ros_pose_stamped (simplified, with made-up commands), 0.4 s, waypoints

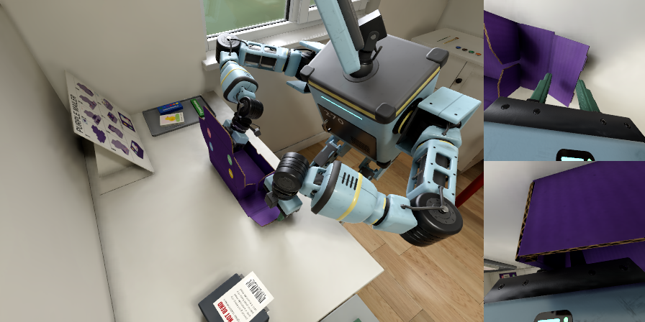R 540 -214 843, 55 -12 -82, 12 99 -6, 21. L 554 109 867, -2 -16 -99, 11 98 -16, 48. Base. Camera 872 386 1512, -40 -56 -72, -81 59 -1
right_pose: {position: {x: 0.5403, y: -0.2140, z: 0.8427}, orientation: {x: 0.050, y: 0.954, z: -0.046, w: 0.293}}
right_gripper: {position: 0.0208}
left_pose: {position: {x: 0.5539, y: 0.1088, z: 0.8671}, orientation: {x: -0.056, y: -0.995, z: 0.079, w: 0.005}}
left_gripper: {position: 0.0476}
base: {forward: 0.0000, left: 0.0000, turn_left: 0.000}

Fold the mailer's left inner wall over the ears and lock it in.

right_pose: {position: {x: 0.5406, y: -0.2141, z: 0.8369}, orientation: {x: 0.048, y: 0.952, z: -0.047, w: 0.297}}
right_gripper: {position: 0.0204}
left_pose: {position: {x: 0.5510, y: 0.0816, z: 0.8989}, orientation: {x: -0.055, y: -0.986, z: 0.156, w: 0.010}}
left_gripper: {position: 0.0461}
base: {forward: 0.0000, left: 0.0002, turn_left: 0.001}
